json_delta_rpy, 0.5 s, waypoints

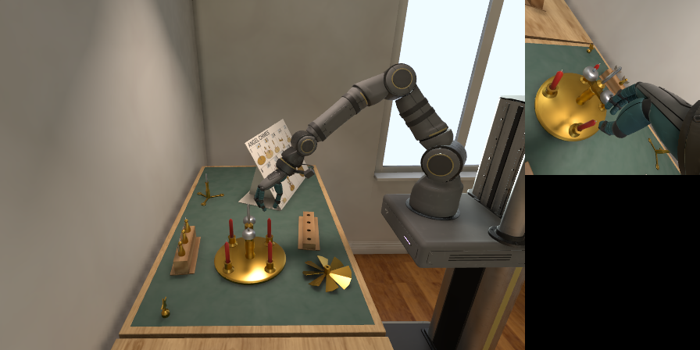R 564 14 956, 1 1 -100, 97 26 2, 22, tips 13 22 104, 20 57 105, 5 57 105. Base. Camera 574 823 1414, 1 -92 -40, -100 -1 -1

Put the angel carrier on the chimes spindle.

{"arm": {"position": {"x": -1.2, "y": 1.4, "z": 6.6}, "rotation": {"roll": 0.1, "pitch": 0.1, "yaw": 0.0}, "thumb": {"thumb_x": 0.2, "thumb_y": 0.0, "thumb_z": 0.0}, "index": {"index_x": 0.0, "index_y": 0.1, "index_z": 0.0}, "middle": {"middle_x": 0.0, "middle_y": 0.1, "middle_z": 0.0}}, "base": {"forward": 2.7, "left": -2.6, "turn_left": 0.0}}
